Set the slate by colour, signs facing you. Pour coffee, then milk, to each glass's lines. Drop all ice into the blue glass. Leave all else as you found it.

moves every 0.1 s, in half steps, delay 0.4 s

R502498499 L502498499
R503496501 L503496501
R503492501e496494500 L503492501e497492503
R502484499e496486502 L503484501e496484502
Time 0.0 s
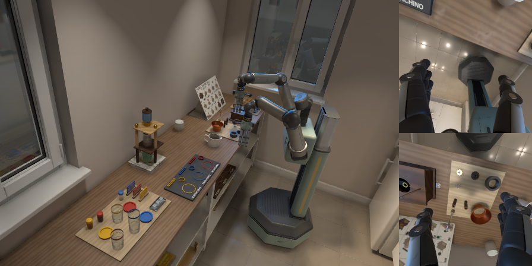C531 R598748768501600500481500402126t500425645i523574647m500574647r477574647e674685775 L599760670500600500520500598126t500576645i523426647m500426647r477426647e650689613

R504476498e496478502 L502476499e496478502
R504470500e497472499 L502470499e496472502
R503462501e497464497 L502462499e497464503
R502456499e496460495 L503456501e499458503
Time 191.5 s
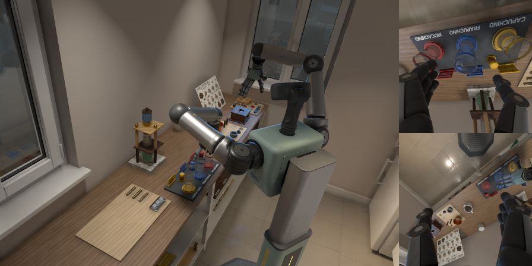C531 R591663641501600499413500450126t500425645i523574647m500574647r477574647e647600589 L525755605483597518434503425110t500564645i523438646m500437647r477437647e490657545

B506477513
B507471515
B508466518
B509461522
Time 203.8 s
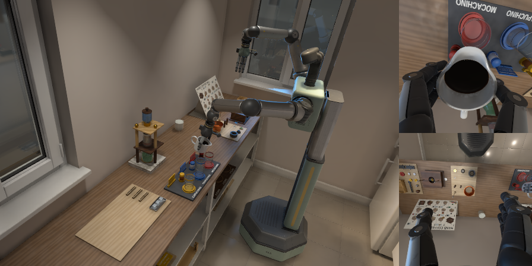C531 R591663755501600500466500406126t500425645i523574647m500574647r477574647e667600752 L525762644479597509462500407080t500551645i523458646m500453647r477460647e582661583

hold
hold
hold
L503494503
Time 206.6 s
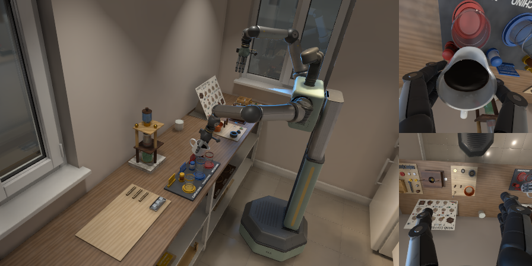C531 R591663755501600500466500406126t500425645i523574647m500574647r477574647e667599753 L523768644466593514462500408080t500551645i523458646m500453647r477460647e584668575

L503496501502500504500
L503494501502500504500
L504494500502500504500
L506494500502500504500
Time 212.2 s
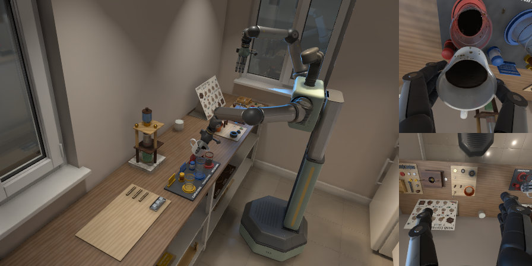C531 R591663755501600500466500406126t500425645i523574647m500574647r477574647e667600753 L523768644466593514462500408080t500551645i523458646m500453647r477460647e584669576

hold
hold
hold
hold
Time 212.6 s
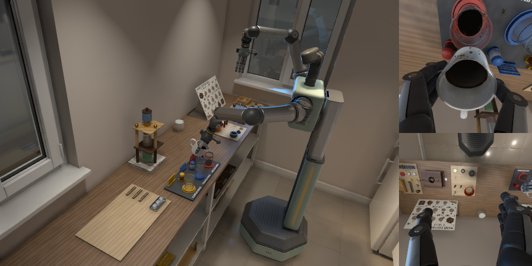C531 R591663755501600500466500406126t500425645i523574647m500574647r477574647e667600753 L523768644466593514462500408080t500551645i523458646m500453647r477460647e584669576

hold
hold
hold
hold
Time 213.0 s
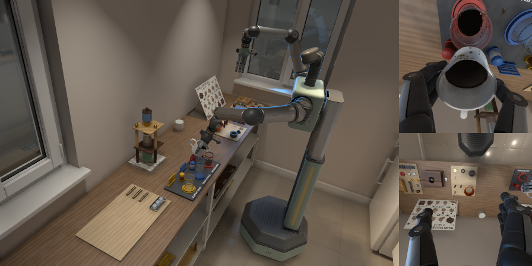C531 R591663755501600500466500406126t500425645i523574647m500574647r477574647e667600753 L523768644466593514462500408080t500551645i523458646m500453647r477460647e584669576

hold
hold
hold
hold
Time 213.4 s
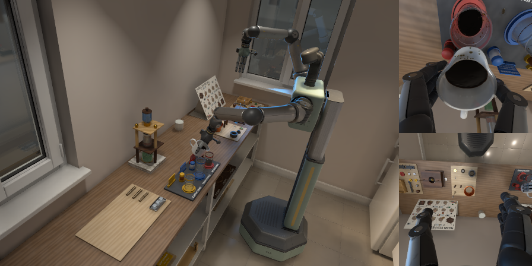C531 R591663755501600500466500406126t500425645i523574647m500574647r477574647e667600753 L523768644466593514462500408080t500551645i523458646m500453647r477460647e584669576

hold
hold
hold
hold
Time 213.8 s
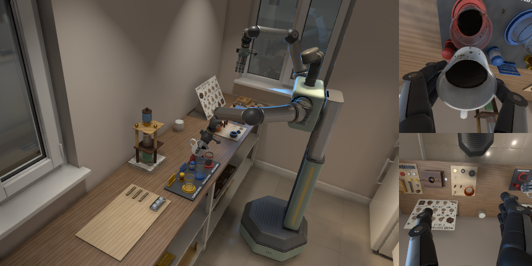C531 R591663755501600500466500406126t500425645i523574647m500574647r477574647e667600753 L523768644466593514462500408080t500551645i523458646m500453647r477460647e584669576

hold
hold
hold
hold
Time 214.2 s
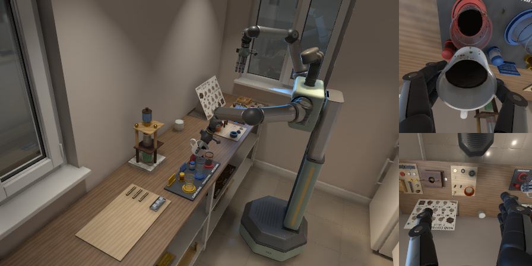C531 R591663755501600500466500406126t500425645i523574647m500574647r477574647e667600753 L523768644466593514462500408080t500551645i523458646m500453647r477460647e584669576

hold
hold
hold
hold
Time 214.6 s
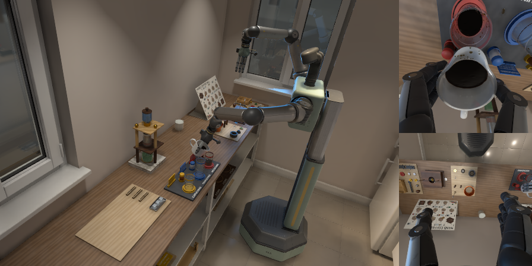C531 R591663755501600500466500406126t500425645i523574647m500574647r477574647e667600753 L523768644466593514462500408080t500551645i523458646m500453647r477460647e584669576

hold
hold
hold
hold
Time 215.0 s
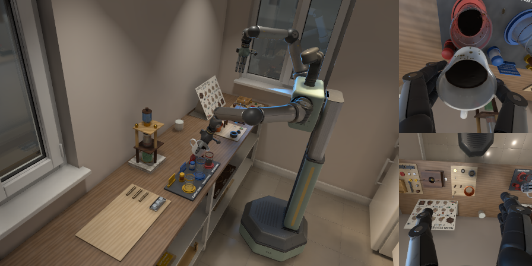C531 R591663755501600500466500406126t500425645i523574647m500574647r477574647e667600753 L523768644466593514462500408080t500551645i523458646m500453647r477460647e584669576

hold
hold
hold
hold
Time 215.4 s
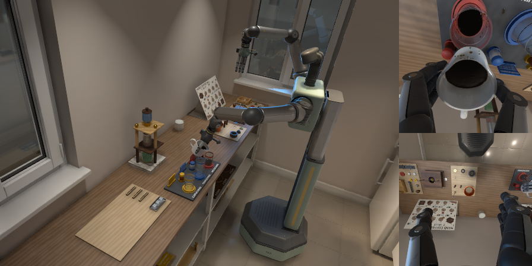C531 R591663755501600500466500406126t500425645i523574647m500574647r477574647e667600753 L523768644466593514462500408080t500551645i523458646m500453647r477460647e584669576

hold
hold
hold
hold
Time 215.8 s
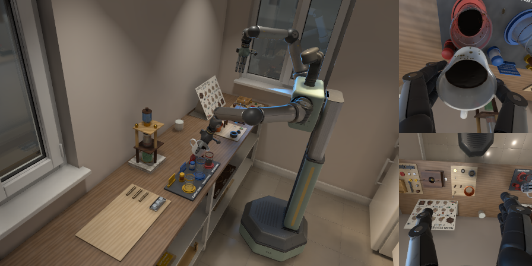C531 R591663755501600500466500406126t500425645i523574647m500574647r477574647e667600753 L523768644466593514462500408080t500551645i523458646m500453647r477460647e584669576

hold
hold
hold
hold
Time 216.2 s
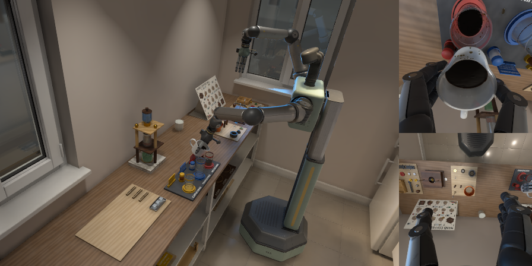C531 R591663755501600500466500406126t500425645i523574647m500574647r477574647e667600753 L523768644466593514462500408080t500551645i523458646m500453647r477460647e584669576

hold
hold
hold
hold
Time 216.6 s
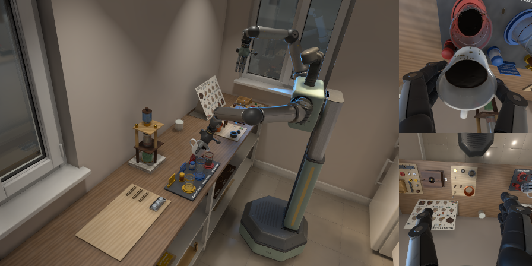C531 R591663755501600500466500406126t500425645i523574647m500574647r477574647e667600753 L523768644466593514462500408080t500551645i523458646m500453647r477460647e584669576

hold
hold
hold
hold
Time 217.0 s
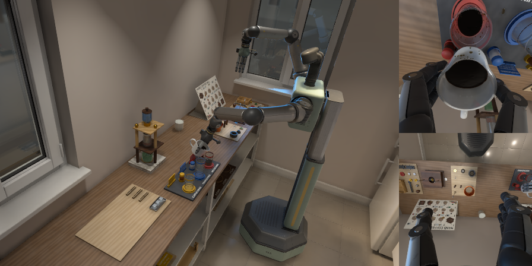C531 R591663755501600500466500406126t500425645i523574647m500574647r477574647e667600753 L523768644466593514462500408080t500551645i523458646m500453647r477460647e584669576

hold
hold
hold
hold
